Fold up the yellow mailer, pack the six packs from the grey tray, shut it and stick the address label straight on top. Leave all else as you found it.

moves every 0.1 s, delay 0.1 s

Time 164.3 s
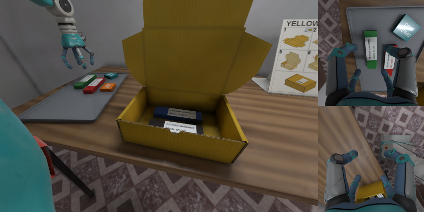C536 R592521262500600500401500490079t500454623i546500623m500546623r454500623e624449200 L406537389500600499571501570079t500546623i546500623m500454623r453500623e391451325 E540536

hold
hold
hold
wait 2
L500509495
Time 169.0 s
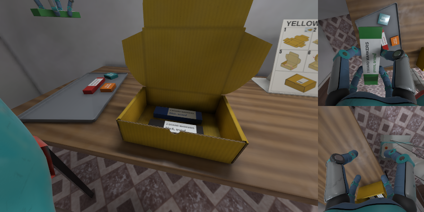C536 R592521262500600500401500490079t500454623i546500623m500546623r454500623e624449200 L407483385498600503592500540050t500531623i533500622m500467622r468500622e386440315 E540536

L525478459500512500500e488497482
L530484452501512501500e486500480
L531487449501512501500e488499481
L531487448500512500500
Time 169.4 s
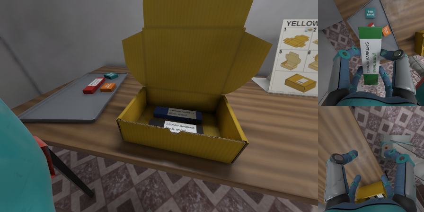C536 R592521262500600500401500490079t500454623i546500623m500546623r454500623e624449200 L418472368498600505598501522050t500531623i533500622m500467622r468500622e381439308 E540536

L532487449500512500500
L532487449500512500500
L532487449500512500500
L533488450500512500500
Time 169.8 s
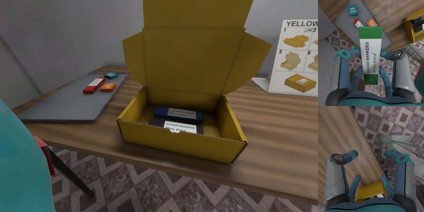C536 R592521262500600500401500490079t500454623i546500623m500546623r454500623e624449200 L432467346498600507600502503050t500531623i533500622m500467622r468500622e378438302 E540536

L538492457500512500500
L544496466499512500500
L552501477499512500500
L558505486500512500500
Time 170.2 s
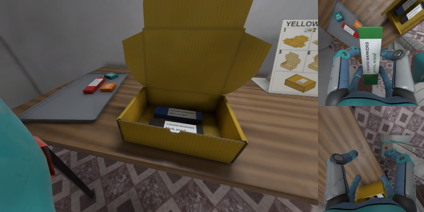C536 R592521262500600500401500490079t500454623i546500623m500546623r454500623e624449200 L448464327498600509599503485050t500531623i533500622m500467622r468500622e383437311 E540536

L560507490500512500500e557497548
L560508490500512500500e560496540
L559508490501512500500e564497533
L559507491501512500500e565500526
